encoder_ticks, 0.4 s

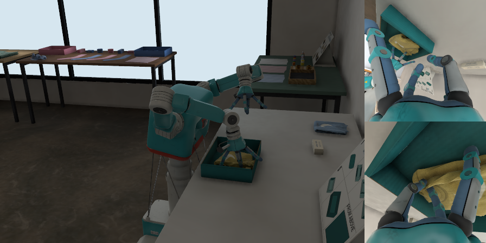R joints -6 134 14 117 -59 55 112, 433 -387 40, 23 1 -97, -18 98 -3, 2, tips 0 -4 126, 86 0 116, 0 11 126, -87 0 116. L joints 113 41 -58 108 99 -71 9, 398 -61 167, 18 -56 -81, 4 83 -56, 15, tips 0 14 123, 94 0 110, 0 -14 123, -94 0 110. Torso joints 220. Base. Camera 699 -1791 781, -33 88 -35, 94 34 -4
1983,3574,2208,3377,1372,2678,3324,2,0,-4,126,86,0,116,0,11,126,-87,0,116,3331,2518,1390,3282,3176,1243,2149,15,0,14,123,94,0,110,0,-14,123,-94,0,110,220,0,0,2048

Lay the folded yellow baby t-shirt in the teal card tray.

2003,3567,2184,3379,1354,2687,3334,0,0,4,120,86,0,116,0,-1,120,-91,0,112,3331,2518,1390,3282,3176,1242,2149,15,0,15,124,97,0,107,0,-14,124,-97,0,107,220,0,0,2048
